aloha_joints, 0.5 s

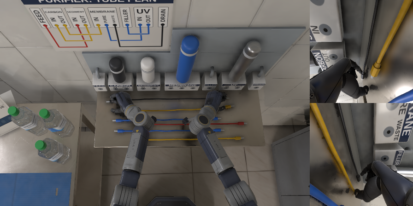R joints -8 37 -21 45 -51 -59 31, 665 -200 20, 15 -72 -68, 99 7 14, 27, tips 13 18 124, 15 78 125, 7 44 75, -10 40 66, -21 39 60. L joints 0 35 -16 46 -52 -55 22, 656 297 15, 4 75 -66, -100 0 -7, 26, tips 15 -19 125, 15 -75 126, 6 -44 75, -10 -40 67, -21 -39 60. Torso joints 698. Base. Camera 253 106 1212, 32 0 -95, 0 -100 0
[-0.008, 0.619, -0.271, 0.812, -0.910, -0.966, 0.382, 0.27, 0.015, -0.019, 0.125, 0.015, -0.075, 0.126, 0.006, -0.044, 0.075, -0.010, -0.040, 0.067, -0.021, -0.039, 0.060, -0.144, 0.650, -0.373, 0.781, -0.895, -1.031, 0.546, 0.28, 0.013, 0.018, 0.124, 0.015, 0.078, 0.125, 0.007, 0.044, 0.075, -0.010, 0.040, 0.066, -0.021, 0.039, 0.060, 0.698, 0.000, 0.000, 0.000]

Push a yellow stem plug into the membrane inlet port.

[-0.047, 0.666, -0.261, 0.736, -0.936, -1.058, 0.474, 0.00, 0.017, -0.045, 0.117, 0.018, -0.047, 0.118, 0.006, -0.044, 0.072, -0.010, -0.040, 0.064, -0.021, -0.039, 0.057, -0.210, 0.749, -0.347, 0.612, -0.873, -1.147, 0.579, 0.13, 0.015, 0.029, 0.124, 0.016, 0.069, 0.125, 0.007, 0.043, 0.074, -0.010, 0.040, 0.066, -0.021, 0.039, 0.060, 0.697, 0.000, 0.000, 0.000]
